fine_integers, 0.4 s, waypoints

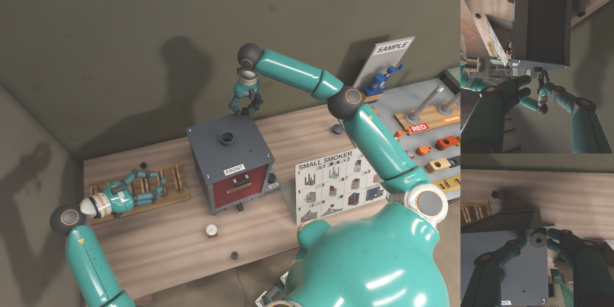R 619 -115 352, 1 0 -100, -28 -96 0, 32, tips 0 -25 146, 12 24 146, -12 24 147. L 538 276 403, 7 -92 -39, 100 7 1, 20, tips 0 20 146, 12 -18 147, -12 -18 147. Base. Camera 154 310 1109, 40 -31 -86, -60 -80 1
61864,-11475,35204,-31053,4481,-79,3201,0,-2520,14563,1152,2367,14622,-1152,2415,14674,53763,27602,40310,14396,15390,-9397,2015,0,1950,14560,1151,-1772,14653,-1152,-1777,14672,0,0,0

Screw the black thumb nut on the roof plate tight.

61733,-11561,35090,-30261,-8275,-32,3187,0,-2490,14561,1151,2329,14618,-1151,2402,14667,53788,27592,40229,14394,15399,-9408,2026,0,1919,14493,1152,-1763,14652,-1151,-1788,14667,-12,-6,-2
